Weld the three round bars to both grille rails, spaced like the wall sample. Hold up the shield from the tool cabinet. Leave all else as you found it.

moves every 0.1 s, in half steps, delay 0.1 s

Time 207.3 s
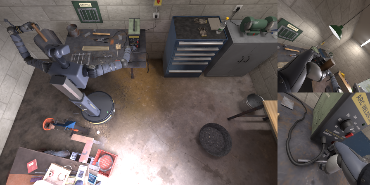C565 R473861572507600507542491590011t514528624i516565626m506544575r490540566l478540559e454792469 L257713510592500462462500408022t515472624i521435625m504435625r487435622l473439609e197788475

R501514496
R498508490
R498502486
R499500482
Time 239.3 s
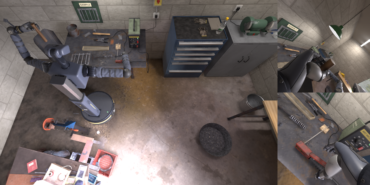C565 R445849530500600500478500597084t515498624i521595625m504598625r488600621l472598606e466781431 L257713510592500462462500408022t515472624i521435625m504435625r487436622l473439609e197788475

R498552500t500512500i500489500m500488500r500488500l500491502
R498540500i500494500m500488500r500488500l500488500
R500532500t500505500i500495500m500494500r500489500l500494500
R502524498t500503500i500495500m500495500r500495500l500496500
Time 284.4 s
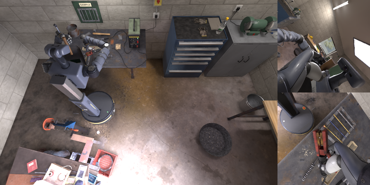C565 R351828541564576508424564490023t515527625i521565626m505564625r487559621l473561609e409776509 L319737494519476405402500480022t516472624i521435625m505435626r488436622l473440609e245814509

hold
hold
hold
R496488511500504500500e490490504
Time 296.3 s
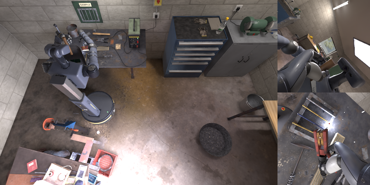C565 R332836569564576491424564511023t515527625i522565626m504565625r488559621l473561609e369778512 L319737494519476405402500480022t515472624i520435625m504435625r488436622l472441609e245814509

R525462494e540474508
R554472494
R582488491
R596494493
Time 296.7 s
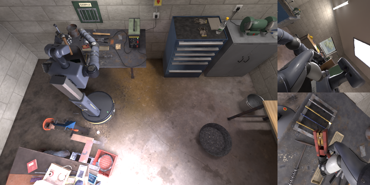C565 R338830568564577492424564511023t515527625i522565626m504565625r488559621l473561609e378775513 L319737493519476405402500480022t515472624i520435625m504435625r488436622l472441609e245815509

R596498491
R576496492
R552496494e547494493
R526496496
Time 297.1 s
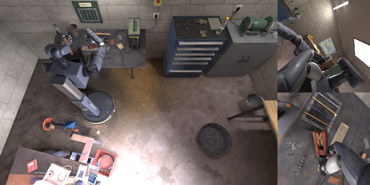C565 R358830566564577492424564511023t515527625i522565626m504565625r488559621l473561609e398776512 L319737494519476405402500480022t515472624i520435625m504435625r488436622l472441609e245814509

hold
R500498500
hold
hold
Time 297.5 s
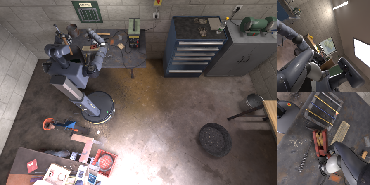C565 R361830566564577492424564510023t515527625i522565626m504565625r488559621l473561609e401775512 L319737494519476405402500480022t515472624i520435625m504435625r488436622l472441609e245814509

R504482485506506499500t500524493r500496498 Lt503464485l501500500
R510464470512512498500 L498498498
R517444455518516499500 L487492506500494502500
R524434444524520498500t500523493r501497499 L474486514503486504500
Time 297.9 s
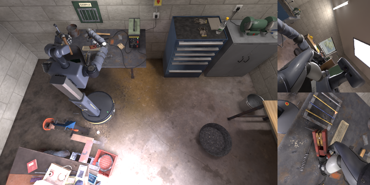C565 R362826563564577492425564516023t515527625i522565626m504565625r488559621l473561609e406773510 L319737494519476405402500480022t515472624i520435625m504435625r488436622l472440609e245814509

R527438441526524498500t500522493i499487496 L455478525505478503500l500502499
R532448444526526496500t500521493m500493497l499500500 L442474533505472503500
R541464451526526496500i499488497 L435470538507468505500
R548480456526524498500e563484462 L433470537507466507500
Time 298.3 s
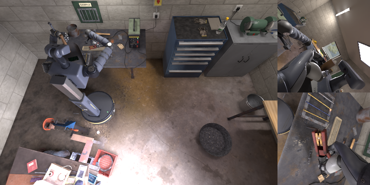C565 R370813551564576496432559543024t515526625i521565626m504565625r488559621l473561609e425766502 L309732501537480409407498463022t515472624i520435625m504435626r488436622l472441608e232808506

R557496463526524498500t500522493i499487496m501492497l500499500e562488458 L432470531505466505500
R564508468526524496500t500523493 L429468525505468505500
R566516470526526496500 L426468520507468505500
R566518471526526498500 L424468516507466505500
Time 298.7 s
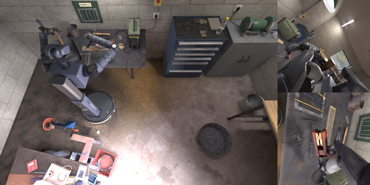C565 R381813544565576499441551563024t515527625i521565626m504565625r488559621l472561609e435765495 L297727508557486419418496443022t515472624i520435625m504435626r488436622l472441608e221803501

R567520473526524498500 L421468510505466505500
R567522475526524496500i499486496l501499500 L420468504505468505500
R569526477526524496500 L419468498507470505500
R570530481526524496500 L418468494507470505500
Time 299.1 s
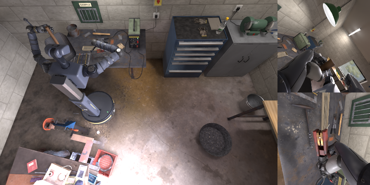C565 R397819538567574502458535584024t515527625i521565626m505565625r488559621l473561609e449770481 L278720511578493438438497422022t515472624i520435625m504435626r488436622l472441608e206795488

R571538485526524496500 L420468492505470505500e457470442
R571544489528522496500 L425472489505474505500e463474445
R572550493528522498500 L435476488505478503500
R573556499528524498500 L452480489505482503500
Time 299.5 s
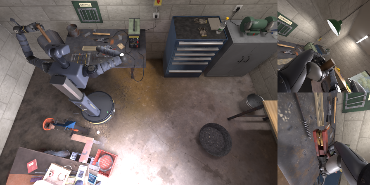C565 R413828535569572505475518595024t516527625i521565626m505565625r488559621l473561609e456777470 L261714511590498456456499410022t515472624i520435625m504435626r487435622l472442608e198789477

R574564505528522496500 L475488494
R574568509528522496500e512528470
R573568511526520498500e507526477
R569564512526520498500e502522488
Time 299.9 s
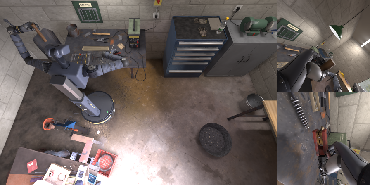C565 R427840536571570507490501600024t516526625i521565626m505564625r488559621l473561609e459782464 L256713510592500461461500408022t515472624i520435625m504435626r487435622l472442608e197788475

R556554508522516497500e499522494 L500498498m500510496r500507497l500498501
R539538506516510498500
R521518503508506499500t499522493i500487496r500499499
hold
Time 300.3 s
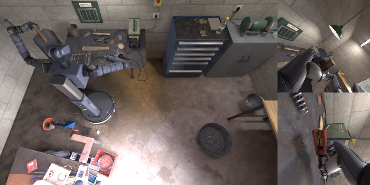C565 R440852538573568509502485599024t516526625i521565626m505564625r488558621l473560609e459786462 L257713510592500461461500408022t515472624i520435625m504435626r487436622l472440609e197788475

hold
hold
Rr500500501
hold
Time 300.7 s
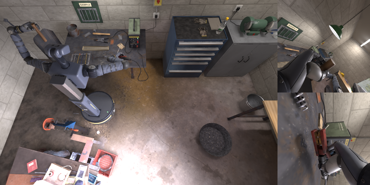C565 R440853538573568508503484599024t516526625i521565626m505564625r488559620l473560609e459787462 L257713510592500461461500408022t515472624i520435625m504435625r487436622l472440609e197788475

R500498500
Rr500499499
R500498500
hold
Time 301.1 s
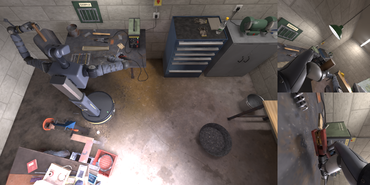C565 R440853538573568508503484599024t516526625i521565626m505564625r488559621l473560609e459787462 L257713510592500461461500408022t515472624i520435625m504435625r487436622l472440609e197788475

hold
Rr500500501
hold
hold
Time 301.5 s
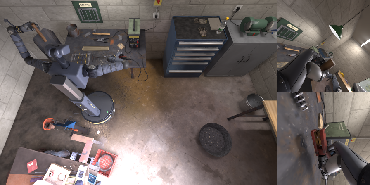C565 R440853538573568508503484599024t516526625i521565626m505564625r488559621l473560609e459787462 L257713510592500461461500408022t515472624i520435625m504435625r487436622l472440609e197788475

Rr500499500
hold
hold
hold
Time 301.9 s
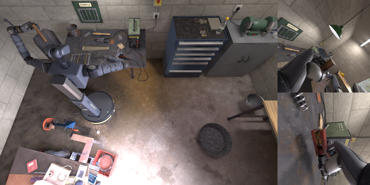C565 R440853538573568508503484599024t516526625i521565626m505564625r488558621l473560609e459787462 L257713510592500461461500408022t515472624i520435625m504435625r487436622l472440609e197788475

hold
R500508498498498502500
R500520498497496507500
R499526496495496507500
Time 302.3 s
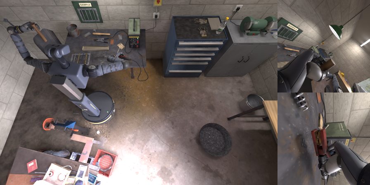C565 R440854538573568508503485599024t516526625i521565626m505564625r488558621l473560609e459787462 L257713510592500461461500408022t515472624i520435625m504435625r487436622l472440609e197788475

R499526496495496507500
R498522498497496507500
R500518498499498504500
R500514498 L499498496
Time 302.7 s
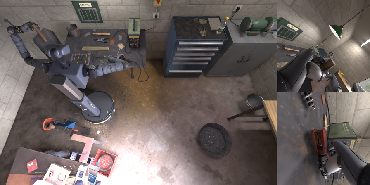C565 R440861538568572508501489599024t516526625i521565626m505564625r488558621l473560609e459788461 L257713510592500461461500408022t515472624i520435625m504435625r487436622l472440609e197788475

R500512498t498517495i499490497m500494497l501499500
R500506500t499506499i500497499m500498499l500499500
Rt500499500i500501500m500501500r500501500l500501500
Rt500498500i500502500m500502500r500503500l500503500
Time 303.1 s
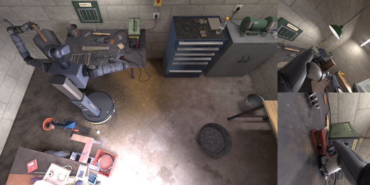C565 R440863538568573508501489599025t516525625i521566626m505565625r488558621l473560609e458789461 L257713510592500461461500408022t515472624i520435625m504435625r487436622l472440609e197788475

Rt500497500i500503500m500503500r500504500l500504500
Ri500503500m500503500r500504500l500504500
Rm500502500
Rt500500499r500507500l500507500
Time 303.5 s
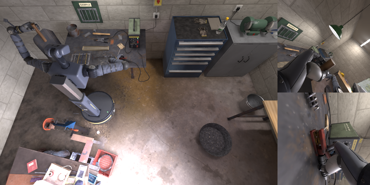C565 R440863538568573508501489599031t516522625i521569626m505568625r488562621l473564609e458789461 L256713510592500461461500408022t515472624i520435625m504435625r487436622l472440609e197788475

Rt499502499i500500499l499506500
Ri500499499
Rr500502501
Rt500501500
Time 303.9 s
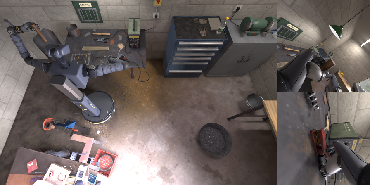C565 R440863538568573508501489599031t515523624i521570625m505569625r488569621l473571609e458789461 L256713510592500461461500408022t515472624i520435625m504435625r487436622l472440609e197788475

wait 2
Rt500498500i500502500m500503500r500502500l500503500
Rt500491500i500509500m500509500r500508500l500509500
Rr500508500
Rt500495500 Lr501505498
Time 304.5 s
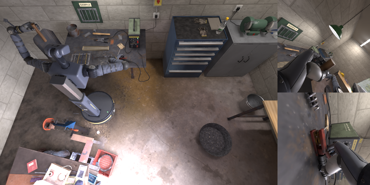C565 R440863538568573508501489599037t515521624i521573625m505573625r488573622l473575609e458789461 L256713510592500461461500408022t515472624i520435625m504435625r487436622l472440609e197788475

hold
hold
hold
hold
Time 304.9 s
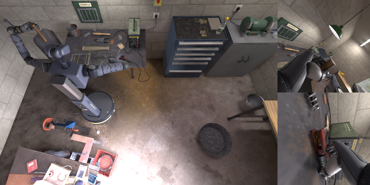C565 R440863538568573508501489599047t515516624i521578625m504578625r488578622l473580609e458789461 L256713510592500461461500408022t515472624i520435625m504435625r487435622l472440609e197788475

R500478498
R500454498
R502428500
R507414503502502502500e513464480
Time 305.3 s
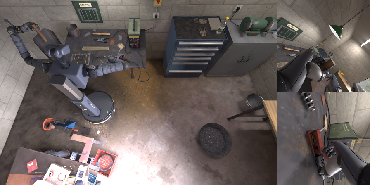C565 R440856538568573508500489599047t515516624i521578625m505578625r488578622l473580609e460786459 L257713510592500461461500408022t515472624i520435625m504435625r487435622l472440609e197788475

R522422511511502506500e515464469
R538440520522504513500
R549462527529506516500
R553476530531506515500
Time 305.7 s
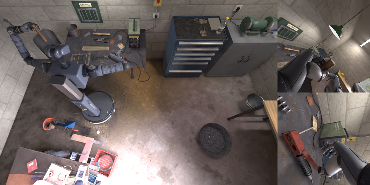C565 R445841542564576515504478597047t515516624i521578625m505578625r488578622l473580609e463780451 L256713510592500461461500408022t515472624i520435625m504435625r487435622l472440609e197788475

R553484530531504515500
R553486530533504515500
R553490530533504517500
R553494528531506517500
